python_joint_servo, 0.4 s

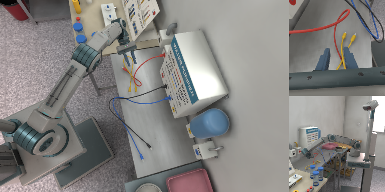R joints -25 68 15 53 127 -101 141, 630 184 120, -6 -80 -60, -100 9 -2, 31. Torso joints 537. Base. Camera 336 -258 1033, 26 23 -94, 84 -53 10
arm.servo_j([-0.444, 1.192, 0.265, 0.922, 2.224, -1.761, 2.463])
arm.gripper.move(0.031)
torso.move(0.537)
base.move(0.000, 0.000, 0.000)

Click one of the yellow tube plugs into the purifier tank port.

arm.servo_j([-0.317, 1.200, 0.247, 1.057, 2.313, -1.713, 2.634])
